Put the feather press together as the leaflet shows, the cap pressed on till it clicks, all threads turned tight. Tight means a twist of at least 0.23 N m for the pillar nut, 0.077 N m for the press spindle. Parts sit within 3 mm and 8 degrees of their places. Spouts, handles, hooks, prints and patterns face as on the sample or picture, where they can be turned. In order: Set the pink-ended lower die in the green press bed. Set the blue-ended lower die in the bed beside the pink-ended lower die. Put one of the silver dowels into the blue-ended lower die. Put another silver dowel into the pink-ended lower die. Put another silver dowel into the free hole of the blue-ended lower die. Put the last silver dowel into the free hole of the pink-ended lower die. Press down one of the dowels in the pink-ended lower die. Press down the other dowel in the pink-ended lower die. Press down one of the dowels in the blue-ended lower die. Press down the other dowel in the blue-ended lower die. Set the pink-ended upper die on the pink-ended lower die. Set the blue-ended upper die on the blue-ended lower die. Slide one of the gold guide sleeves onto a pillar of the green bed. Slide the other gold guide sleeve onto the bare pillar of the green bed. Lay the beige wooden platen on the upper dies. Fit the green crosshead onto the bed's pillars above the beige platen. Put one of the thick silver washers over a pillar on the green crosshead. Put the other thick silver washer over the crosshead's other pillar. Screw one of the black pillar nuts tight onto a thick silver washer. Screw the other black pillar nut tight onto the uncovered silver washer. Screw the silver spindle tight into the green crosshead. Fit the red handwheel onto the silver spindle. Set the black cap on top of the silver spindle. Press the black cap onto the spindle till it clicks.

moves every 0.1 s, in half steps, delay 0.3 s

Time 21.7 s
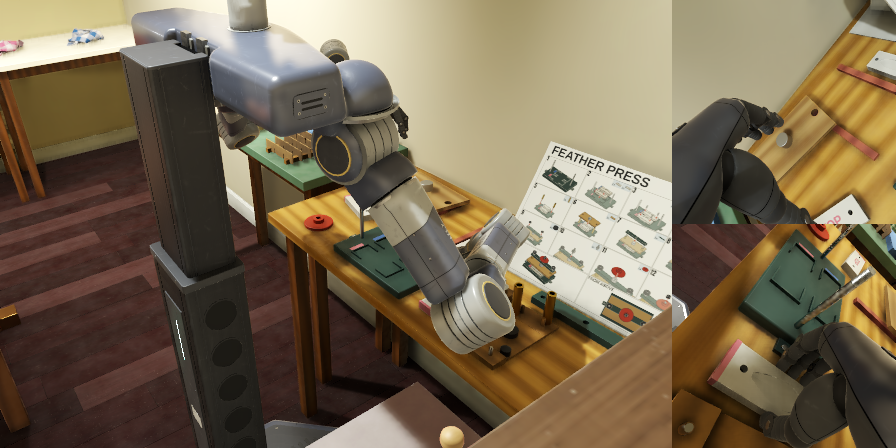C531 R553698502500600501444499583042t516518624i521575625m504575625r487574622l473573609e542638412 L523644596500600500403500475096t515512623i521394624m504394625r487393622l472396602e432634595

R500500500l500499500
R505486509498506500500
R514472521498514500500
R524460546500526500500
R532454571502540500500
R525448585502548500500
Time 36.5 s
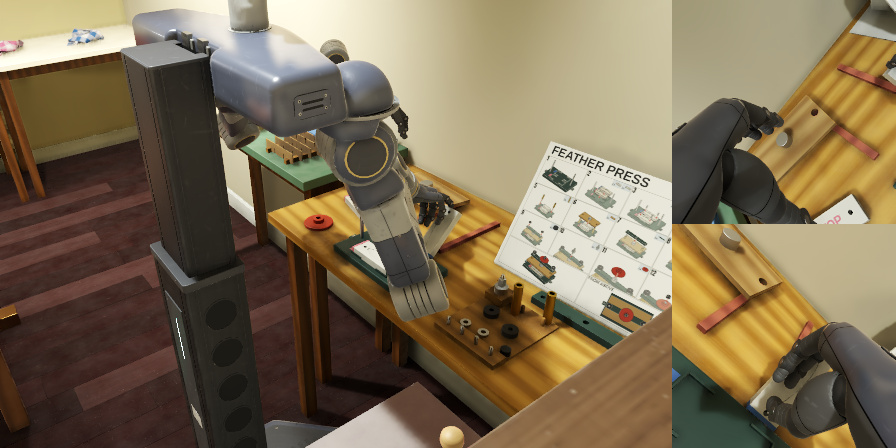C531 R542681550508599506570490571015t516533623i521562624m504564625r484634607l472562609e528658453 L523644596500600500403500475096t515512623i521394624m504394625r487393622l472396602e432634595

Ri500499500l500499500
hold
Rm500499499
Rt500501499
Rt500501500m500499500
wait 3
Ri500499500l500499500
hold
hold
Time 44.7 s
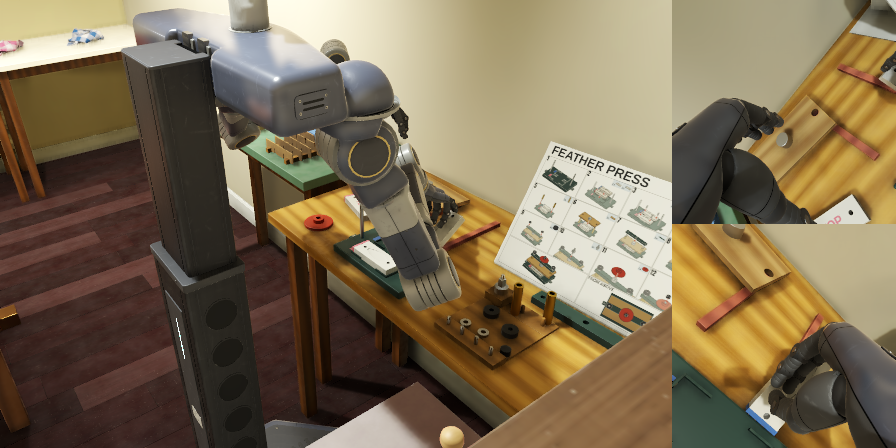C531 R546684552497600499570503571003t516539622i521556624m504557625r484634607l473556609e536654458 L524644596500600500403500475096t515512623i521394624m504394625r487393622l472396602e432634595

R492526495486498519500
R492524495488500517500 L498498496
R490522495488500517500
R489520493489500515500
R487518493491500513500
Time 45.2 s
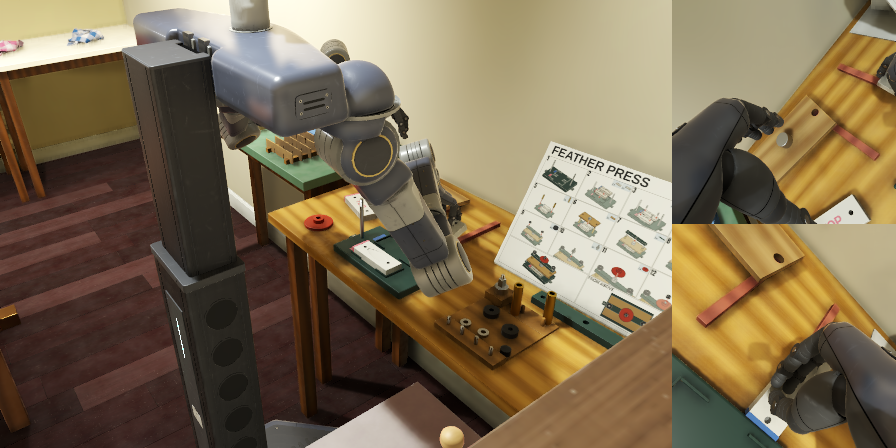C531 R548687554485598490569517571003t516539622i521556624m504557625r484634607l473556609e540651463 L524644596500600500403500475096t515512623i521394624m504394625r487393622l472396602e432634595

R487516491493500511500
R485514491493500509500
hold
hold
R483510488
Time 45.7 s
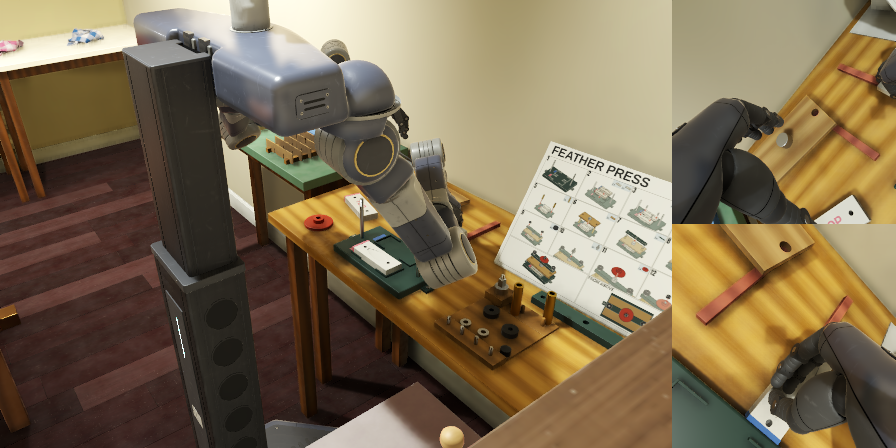C531 R549689555479597486567525570003t516539622i521556624m504557625r484633608l473556609e541649465 L524644596500600500403500475096t515512623i521394624m504394625r487393622l472396602e432634595

R483510488493498505500
hold
hold
hold
hold
hold
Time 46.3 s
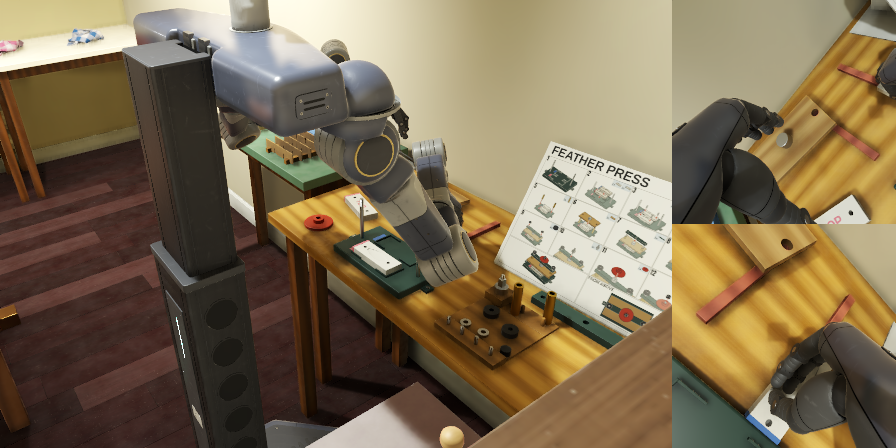C531 R550690555478596485567526570003t516539622i521556624m504557625r484633608l473556609e542649466 L524644596500600500403500475096t515512623i521394624m504394625r487393622l472396602e432634595

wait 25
R487508493497500508500r503480512
R492508495499500512500t499493502i500506501m500506501r503478512l499506502
R496504496501500516500t499478503i500521503m499520502r504465514l497519503
R501502494500498518500t499466502i500528502m500531501r504463513l499530500
R503500494502498520500t500470501i500528500m500524500r503463512l500525498
R501500494504498522500t500482499r503462510l502517496
R501500492506498523500m500513499r503461509l502510497
R501502490506498523500m500513499r503459507l501505498
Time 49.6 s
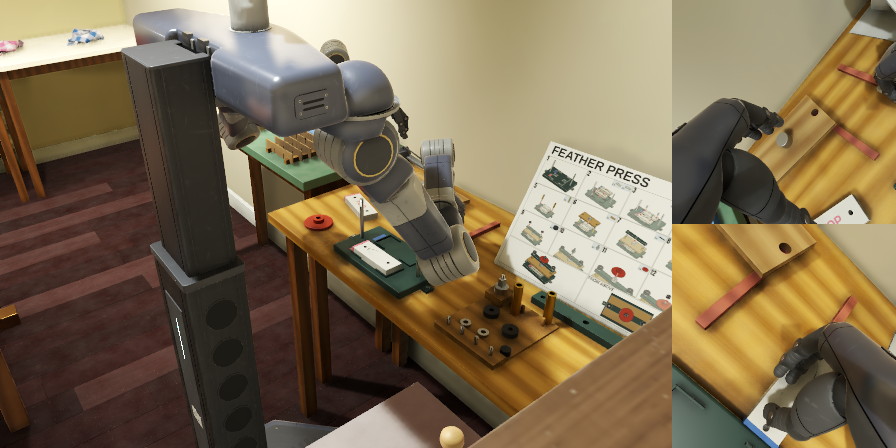C531 R552689556470595488564529571050t515514625i521579627m504579626r485625612l470580611e543648466 L524644596500600500403500475096t515512623i521394624m504394625r487393622l472396602e432634595

R501504490504498524500m500513499r503459506
R501506492504498522500m499511500r503458504
R499510492502498520500m499511500r504458504l500502500
R497510492500498518500r504457501
R495510493499498514500m498511501r504457500
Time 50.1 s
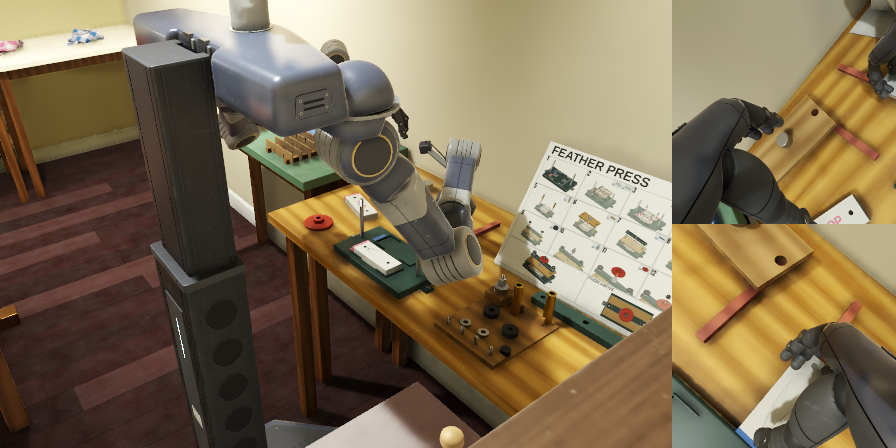C531 R555686557456590495558533574073t515502624i521591626m505589624r485613617l473592608e544648464 L524644596500600500403500475096t515512623i521394624m504394625r487393622l472396602e432634595

R492514495m498511501r503457499
R490516497m498512501r503459498e507492507
R488514497m498513501r503461497l499500500
R488514495m497513501
R488516495
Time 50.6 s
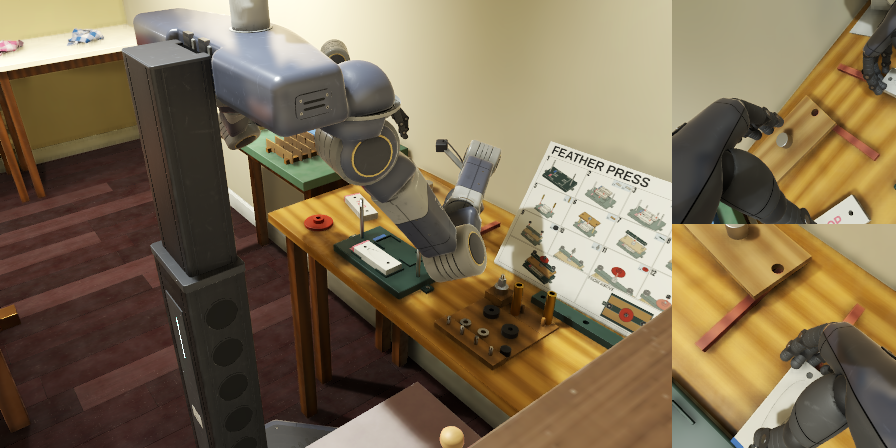C531 R559686559449586498554534577073t515502624i521591626m505590624r486599621l473594608e546646465 L524644596500600500403500475096t515512623i521394624m504394625r487393622l472396602e432634595

R490516495
R490514495m496508500r504469496
R486512497m500494500r502474497
R488512497m502490500r501476497
R488508495m502491500r501479497
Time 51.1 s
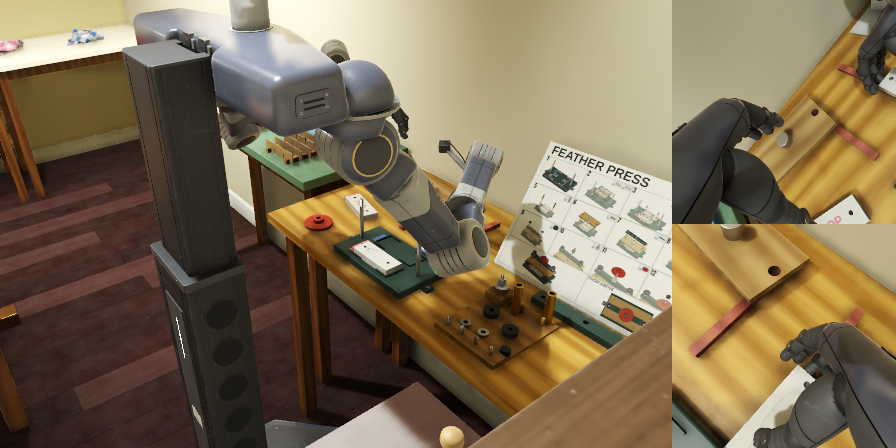C531 R561688561449586498554534577080t515502624i521591626m502602625r488587621l472593608e547645467 L524644596500600500403500475096t515512623i521394624m504394625r487393622l472396602e432634595

R488502495r500482498
R489494493r500484498
R489484493r500486499
R491474493r500488499
R491472493r500491499
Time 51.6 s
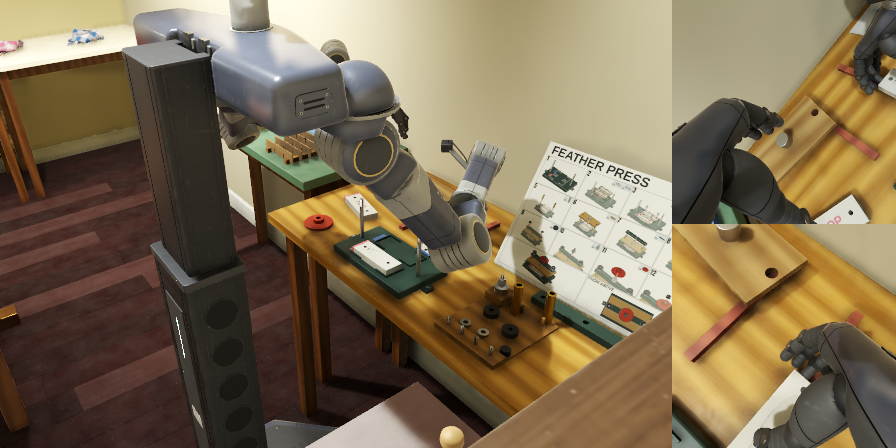C531 R562688562448585498554535576075t515502624i521591626m504592625r489582621l472593608e548644469 L524644596500600500403500475096t515512623i521394624m504394625r487393622l472396602e432634595

R491482493r500493500
hold
Rr499497500
Rr499499501
Rr499501501
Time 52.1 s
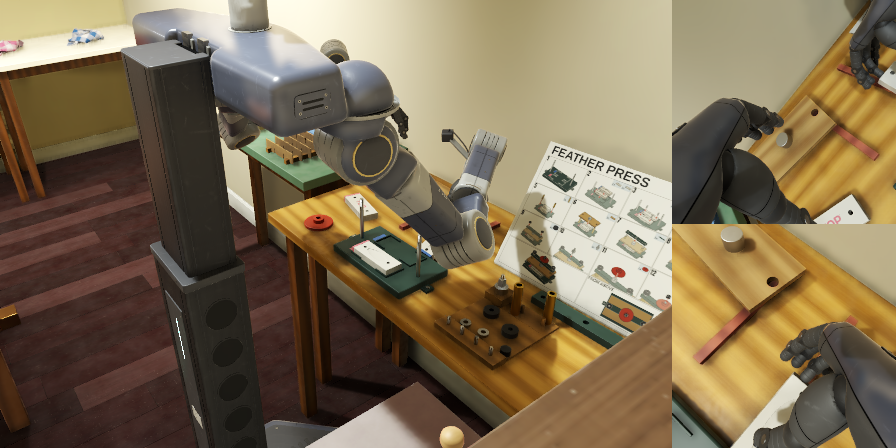C531 R561681561448585497554536576075t515502624i521591626m504592626r489580621l472593608e549643469 L523644596500600500403500475096t515512623i521394624m504394625r487393622l472396602e432634595

Rr500502501
Rr500503500
Rr500504500
Rr500505499
R498500498r500505499
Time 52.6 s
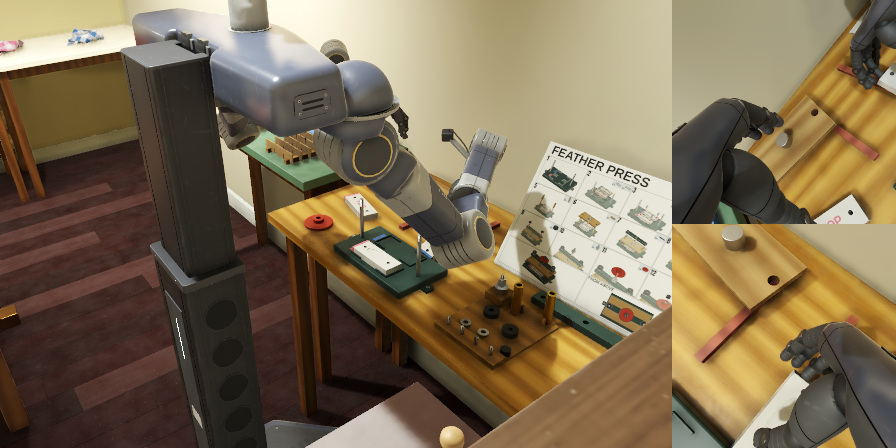C531 R561682561447585497554537576075t515502624i521591626m504592626r488584623l472593608e549643469 L523644596500600500403500475096t515512623i521394624m504394625r487393622l472396602e432634595

Rr500504499
hold
Rr500501500
Rr500501500
R500504498
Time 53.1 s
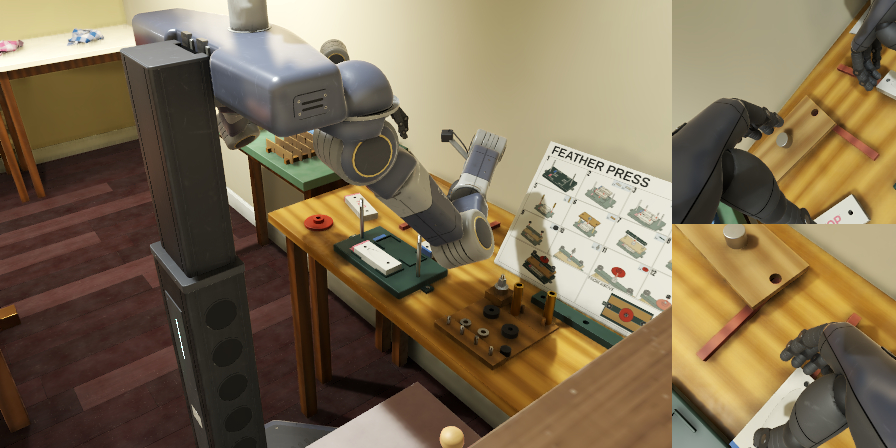C531 R560682561446584496553537576075t515502624i521591626m504592626r488592622l472593608e549643469 L523644596500600500403500475096t515512623i521394624m504394625r487393622l472396602e432634595

R502508500
R502514500
R504518500
R504520500
R502518502
R502516500
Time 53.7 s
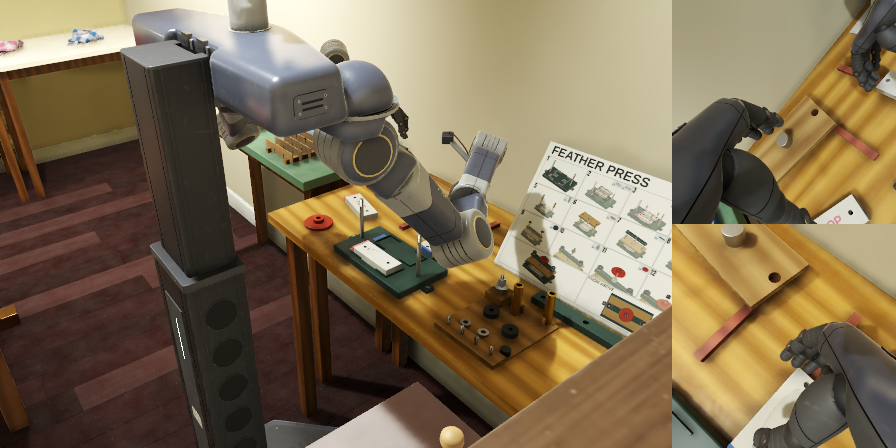C531 R561684562447584496553537576075t515502624i521591626m504592626r487592622l472593608e549643470 L523644596500600500403500475096t515512623i521394624m504394625r487393622l472396602e432634595

R502512500
R504508500
R508504503
R513502507
R515498509
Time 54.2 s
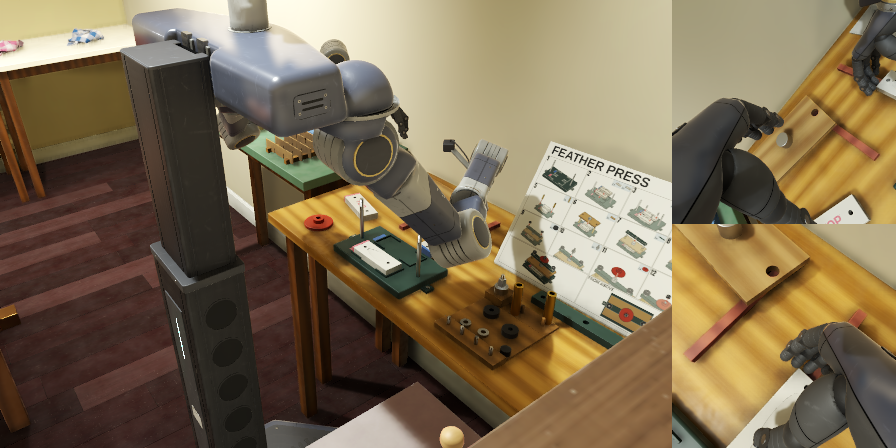C531 R562689562446584496553537576075t515502624i521591626m504592626r487592622l472593608e548643471 L523644596500600500403500475096t515512623i521394624m504394625r487393622l472396602e432634595

R517496512
R517494512
R513494507
R508496503
hold
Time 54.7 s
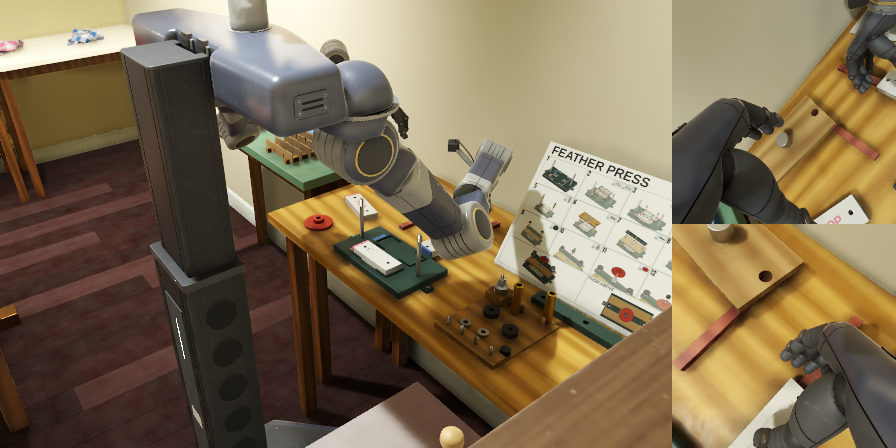C531 R566689565446584496553538576075t515502624i521591626m504592626r487592622l472593608e550639475 L523644596500600500403500475096t515512623i521394624m504394625r487393622l472396602e432634595

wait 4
R498498498
hold
hold
R498482498t500505500i500497500m500496500r500496500l500494502
R496468496500496498500t500506500m500495500r500495500
R491472489503476490500t500506500i500496500m500495500r500495500
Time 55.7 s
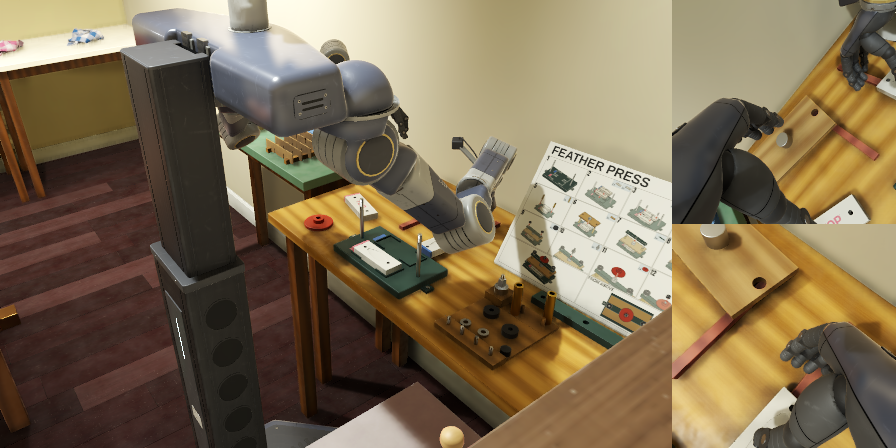C531 R568689566446584496553537576075t515502624i521591626m504592626r487592622l472593608e551639476 L523644596500600500403500475096t515512623i521394624m504394625r487393622l472396602e432634595

R481488482504452482500i500496500m500496500r500496500e511492493
R478500480506440478500i500501500m500499500
R478504478510438477500t500508500i500498500m500498500
R476506478512438477500t500501500
R476504476514438477500t500505500i500497500m500498500
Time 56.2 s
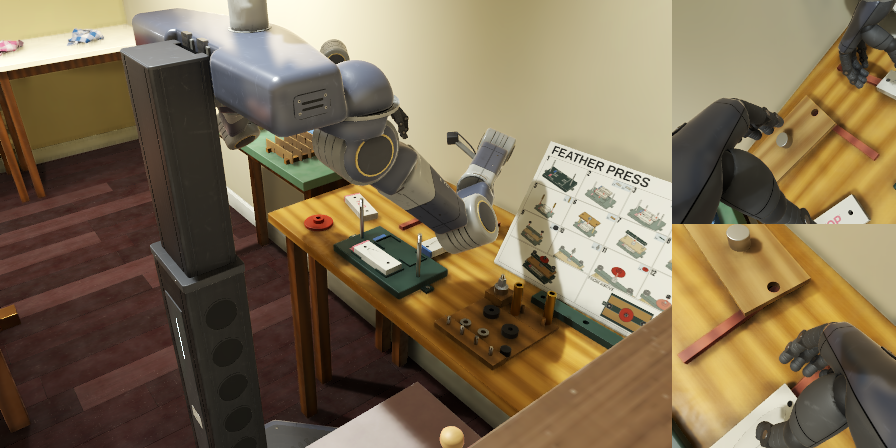C531 R566684564457589486537531588063t515508624i521586626m504586626r488586622l472588609e553638474 L523644596500600500403500475096t515512623i521394624m504394625r487393622l472396602e432634595

R478504474518438480500t500496500m500499500
R476504474520438482500
R476504472522438484500
R478506472521440486500e497512470
R484514476517454491500
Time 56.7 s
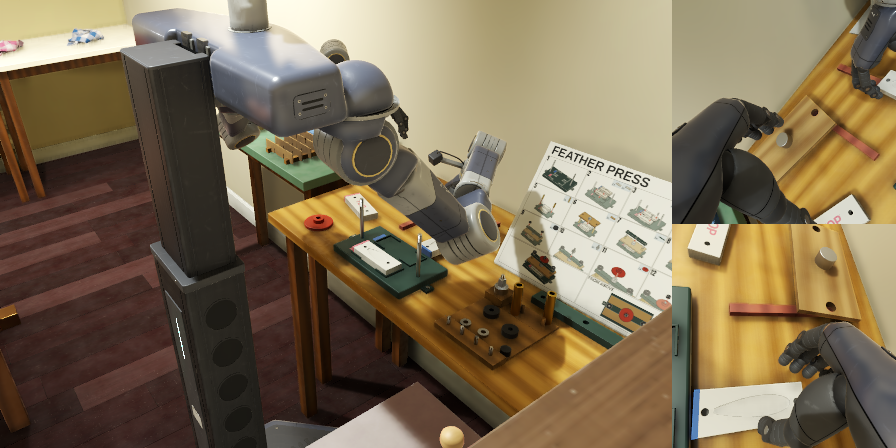C531 R561686558487598483486516598058t515511624i521585626m504584626r488585622l472588609e551642468 L523644596500600500403500475096t515512623i521394624m504394625r487393622l472396602e432634595

R489518485512470495500
R495512491506484499500
R498504496
hold
hold
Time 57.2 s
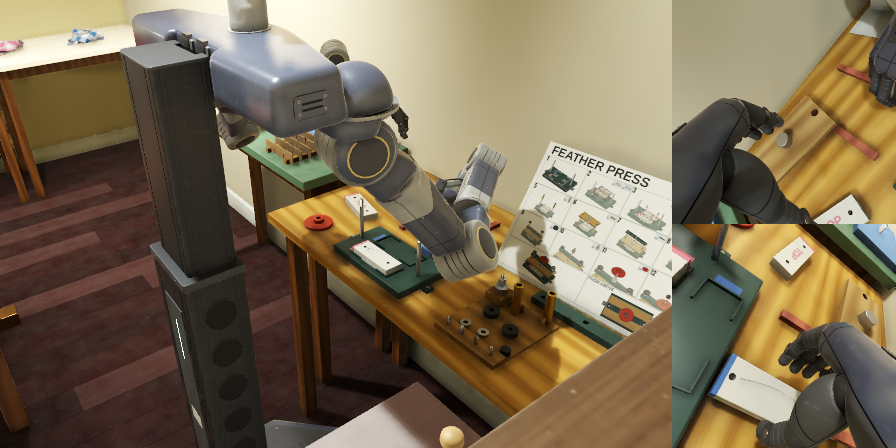C531 R557690553502600496447504585061t515509624i521584626m504584626r488585622l472588609e549645462 L523644596500600500403500475096t515512623i521394624m504394625r487393622l472396602e433634595

R508488503504502500500
R514480505508502503500
R512484503508500503500
R504494500
R498498498500500500500
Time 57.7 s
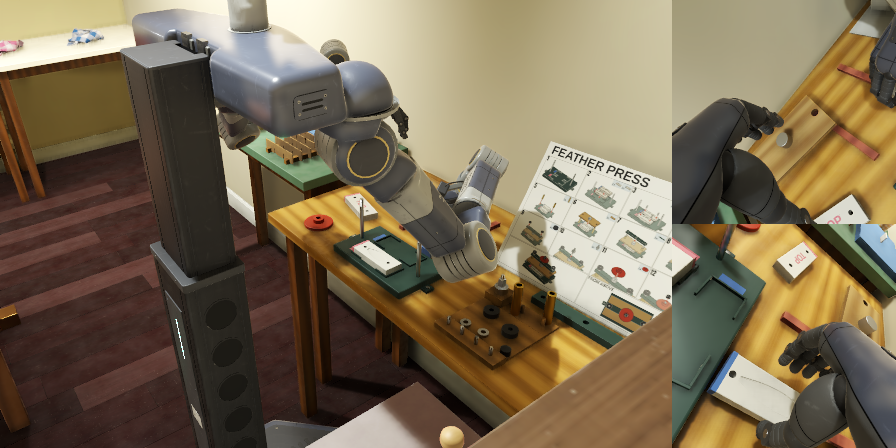C531 R558688554501600499447501585061t515509624i521584626m504584626r488585622l472588609e549644462 L523644596500600500403500475096t515512623i521394624m504394625r487393622l472396602e433634595

hold
R498502498t500505500i500497500m500496500r500496500l500497500
R498516498i500496500m500495500r500495500l500496500
R498530498t500505500i500496500m500495500r500495500l500496500
R498532498t500504500i500496500m500495500r500495500l500497500
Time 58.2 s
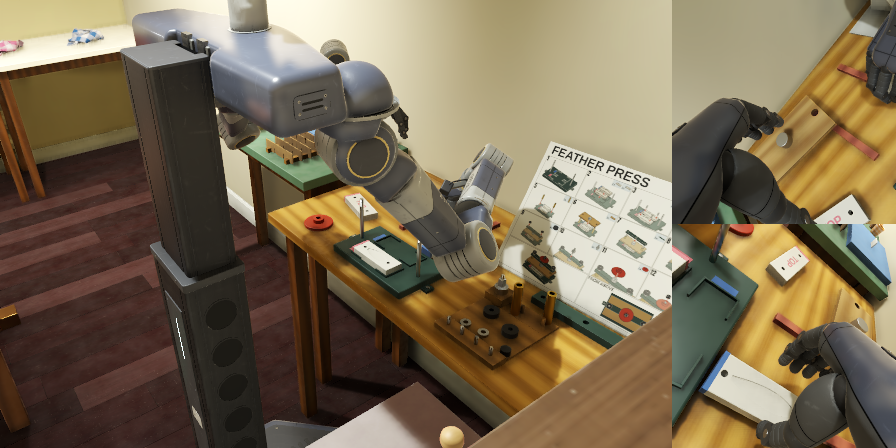C531 R559687554500600500447500585059t515509624i521584626m504584626r488585622l472587610e550644462 L523644596500600500403500475096t515512623i521394624m504394625r487393622l472396602e433634595

R500528498t500504500i500495500m500494500r500495500l500497500
R498522498t500504500i500495500m500494500r500495500l500497500
R498514498t500504500i500494500m500494500r500495500l500497500
R498508498t500499500i500494500m500500499r500495500l500497500
Ri500498500m500499500r500494500l500496500
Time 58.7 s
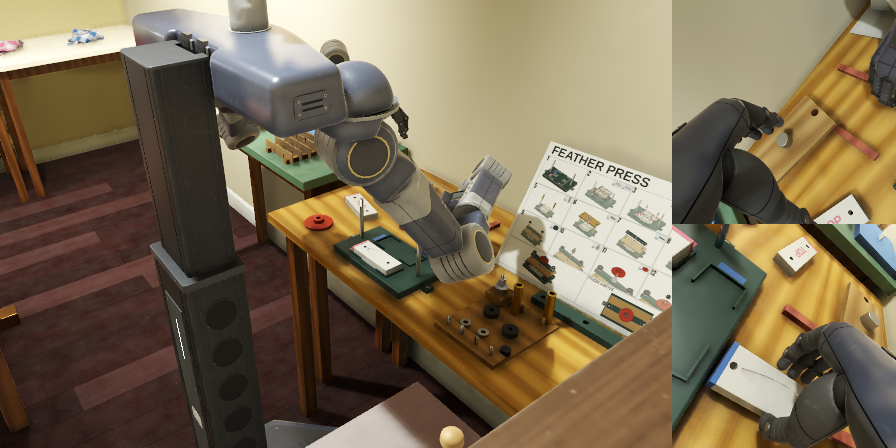C531 R559695554500600500447500585045t515516624i521577626m504575626r488576622l472581610e548646462 L523644596500600500403500475096t515512623i521394624m504394625r487393622l472396602e433634595

Rt500509499i500496499m500497499r500499500l500491500
Rt501520497i500493498m500495499r500499500
Rt501526495i500490497m500494498r500498499
Rt501523496i500490498
Ri500488498m500493499l500499500
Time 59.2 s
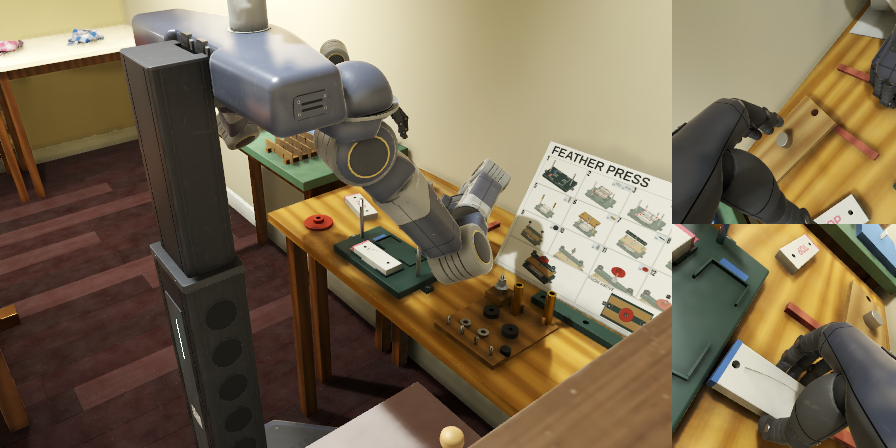C531 R559696554500600500447500585043t516515624i521573626m504573625r487572622l473573610e547646463 L523644596500600500403500475096t515512623i521394624m504394625r487393622l472396602e433634595

Rm500493498r500498500
R498498498500502500500
R496484498500512500500
R494470495500522500500
R485466493500534500500
R475472490500544500500
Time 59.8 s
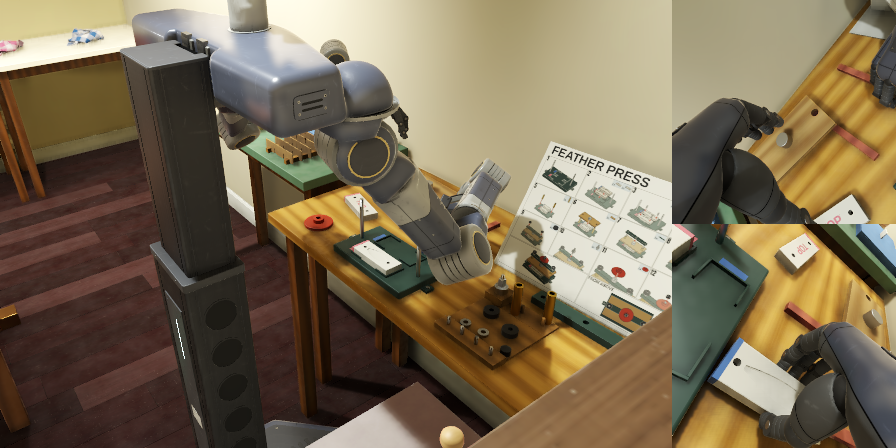C531 R558695554500600500450500587042t516517624i521573625m504573625r487573622l473570610e547647462 L524644596500600500403500475096t515512623i521394624m504394625r487393622l472396602e433634595

R469482489500548500500e462526471
R467488491500548500500
R467492491500548500500t500522495m501493498r501497499
R469496489500548500500
R469498489500548500500
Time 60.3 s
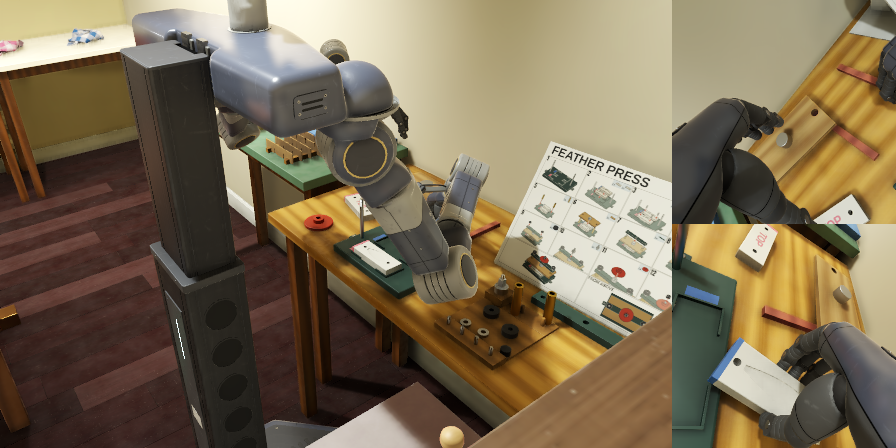C531 R553689552500600500483500598042t516517624i521573625m504573625r487573622l473570610e540652456 L523644596500600500403500475096t515512623i521394624m504394625r487393622l472396602e433634595

R467498491500548498500
R467500491500550498500
R469500489498550500500
R469500489498548500500
R469500489500548500500
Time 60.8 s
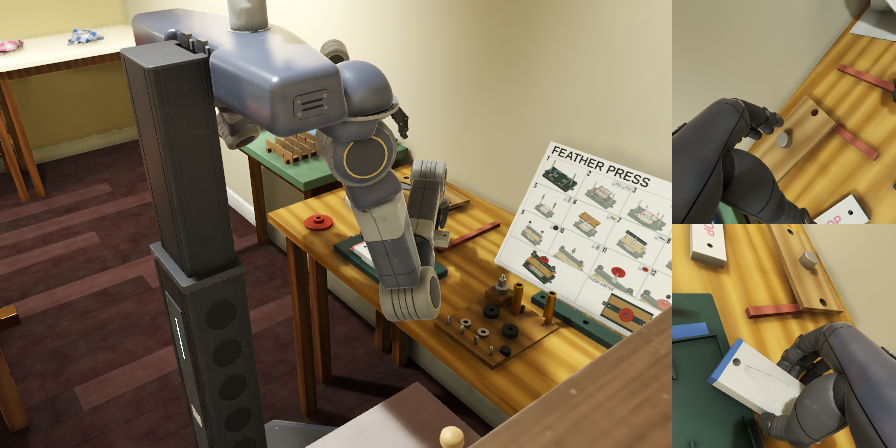C531 R543688550501600500533500595042t516517624i521573625m504573625r488573621l473570610e522660452 L523644596500600500403500475096t515512623i521394624m504394625r487393622l472396602e433634595

R467500489500548500500
R465500489500548500500
R471506489500540500500
R479512492500528500500
R488508495500514500500
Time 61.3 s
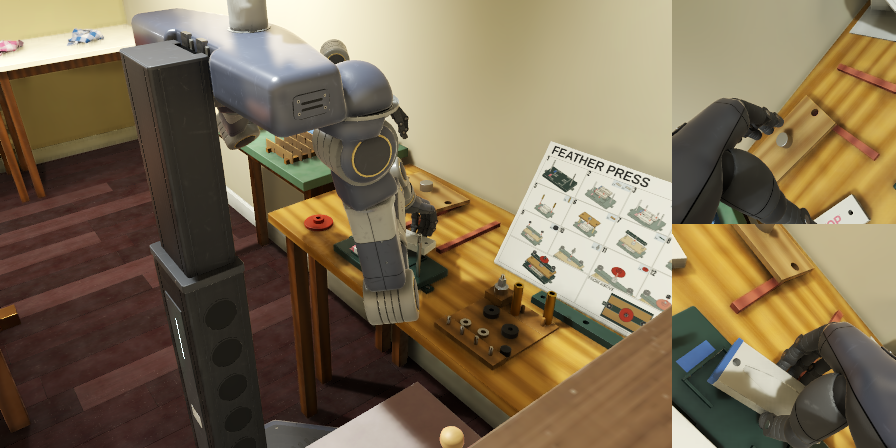C531 R535689548500600499571500570042t516517624i521573625m504573625r488573621l473570610e517661454 L523644596500600500403500475096t515512623i521394624m504394625r487393622l472396602e433634595

R496502498
hold
R500498498500500500500
Rt499522495r500498500
Re510498501
R498500498e526494502
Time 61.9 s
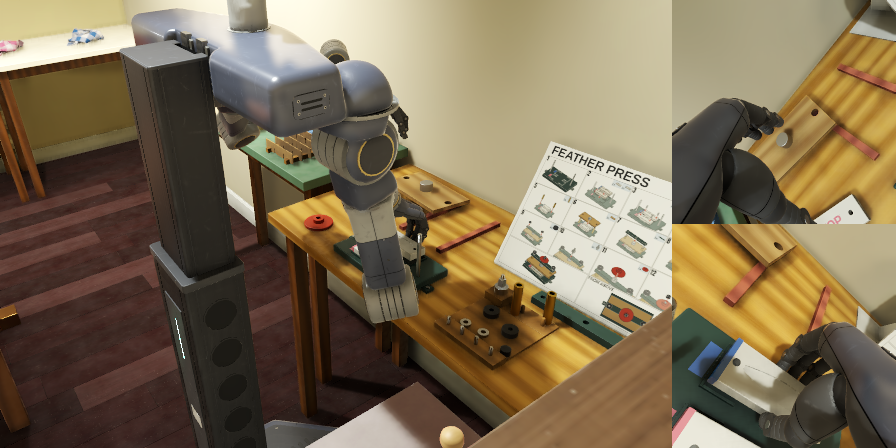C531 R532690547500600499580500560042t516517624i521573625m504573625r488573621l473570610e517661455 L523644596500600500403500475096t515512623i521394624m504394625r487393622l472396602e433634595

Re542490504
Re552484507
Re560480507
Re565474512
Re569468514
